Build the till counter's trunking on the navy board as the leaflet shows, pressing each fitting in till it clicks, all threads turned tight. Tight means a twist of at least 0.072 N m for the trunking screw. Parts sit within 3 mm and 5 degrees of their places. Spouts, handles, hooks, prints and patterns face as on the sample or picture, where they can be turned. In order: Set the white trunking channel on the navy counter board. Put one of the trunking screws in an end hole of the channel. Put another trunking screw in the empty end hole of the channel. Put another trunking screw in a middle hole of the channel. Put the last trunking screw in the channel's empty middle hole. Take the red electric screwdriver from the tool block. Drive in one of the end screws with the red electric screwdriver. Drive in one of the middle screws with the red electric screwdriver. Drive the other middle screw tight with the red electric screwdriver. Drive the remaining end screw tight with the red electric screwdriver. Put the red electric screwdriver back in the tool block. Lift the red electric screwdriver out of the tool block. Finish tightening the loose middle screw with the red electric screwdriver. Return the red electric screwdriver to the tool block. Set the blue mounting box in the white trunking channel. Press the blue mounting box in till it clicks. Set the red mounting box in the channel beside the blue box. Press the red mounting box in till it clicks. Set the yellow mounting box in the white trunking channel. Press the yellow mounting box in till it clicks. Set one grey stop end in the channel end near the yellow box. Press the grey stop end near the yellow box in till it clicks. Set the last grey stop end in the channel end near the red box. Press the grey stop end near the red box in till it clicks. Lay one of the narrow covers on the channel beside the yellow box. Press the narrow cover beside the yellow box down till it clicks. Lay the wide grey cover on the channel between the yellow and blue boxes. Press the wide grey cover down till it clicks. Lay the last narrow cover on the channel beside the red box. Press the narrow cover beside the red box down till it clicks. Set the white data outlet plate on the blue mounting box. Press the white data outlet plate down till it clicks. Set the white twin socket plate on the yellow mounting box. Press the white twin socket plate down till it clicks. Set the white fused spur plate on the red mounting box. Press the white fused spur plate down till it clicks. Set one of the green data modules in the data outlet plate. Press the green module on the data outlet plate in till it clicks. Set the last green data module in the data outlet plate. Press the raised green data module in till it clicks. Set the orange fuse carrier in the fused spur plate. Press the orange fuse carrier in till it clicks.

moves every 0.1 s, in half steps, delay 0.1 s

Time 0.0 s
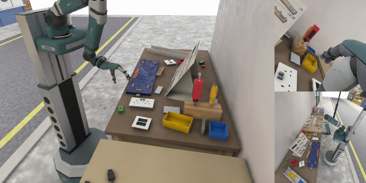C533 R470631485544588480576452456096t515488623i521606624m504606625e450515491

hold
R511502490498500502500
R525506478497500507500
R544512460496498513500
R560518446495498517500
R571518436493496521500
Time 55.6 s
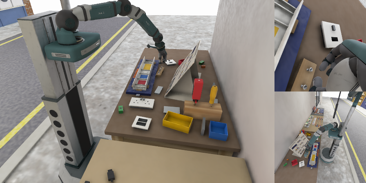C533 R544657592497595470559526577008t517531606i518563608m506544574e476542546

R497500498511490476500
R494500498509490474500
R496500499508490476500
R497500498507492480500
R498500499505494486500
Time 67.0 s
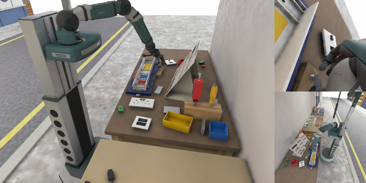C533 R545664595529594482551500586008t517531606i518563608m506544574e476542547

R500500500
hold
Rt500504500i500495500
hold
Ri500495500
Rt501502500i501495500
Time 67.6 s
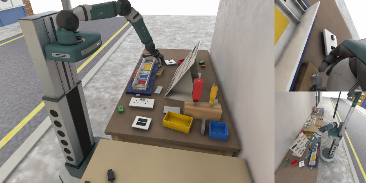C533 R545665595529594483551500586003t517534606i518560608m506544574e476542547

Rt500502500i500495500
Ri500495500
Rt500497500i501495499
Rt500499500i500498499
Rt501502498i501498498m500500497
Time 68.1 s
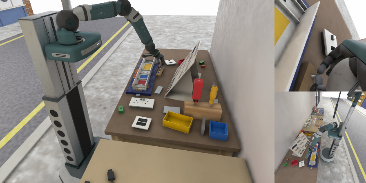C533 R545664595529594483551500586000t517534606i519554608m506543574e476542547

Ri500500499
Rt500504499i500498499m500500497
Rm500500497
Rm500500497
Rm500500497
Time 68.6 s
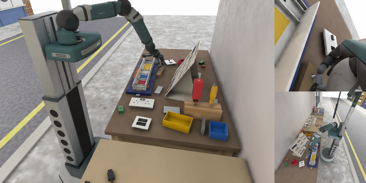C533 R545664595529594483551500586000t517535606i519554608m506544570e476542547

hold
R500498500m500500497
R500490500
R500480500
R500472500
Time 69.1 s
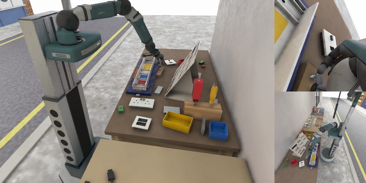C533 R545663595529594483551500586000t517535606i519554608m506544566e476542547

R498472499
R498482499
hold
hold
hold
R484490488
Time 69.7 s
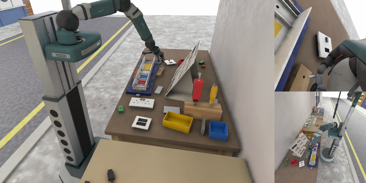C533 R545659595529594483551500586000t517535606i519554608m506544565e475537547

R466478475
R448466463
R434460455
R426454449
R424454445t501504498i501497499m500501500
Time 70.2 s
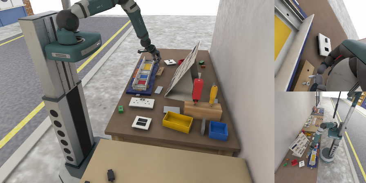C533 R532651586530594483551500586000t517535606i519554608m506544565e471520545

R426456442
R428458439499502502500
R437466427499506502500
R446476417499508502500
R459486406498512503500
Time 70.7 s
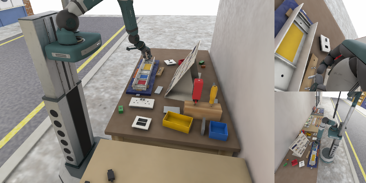C533 R515641572529594483552500585000t518536606i519554609m506545565e466506540

R468494401498516503500
R475498398499520504500
R478500398500522503500
R478500398499522502500
R478504398498522503500
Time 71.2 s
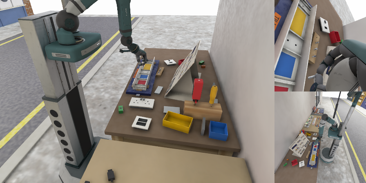C533 R505639546524595478565501576000t518536606i519554609m506545565e468500529

R478516400498524503500
R481532410499522502500
R487552439499516502500
R495566469
R499562487
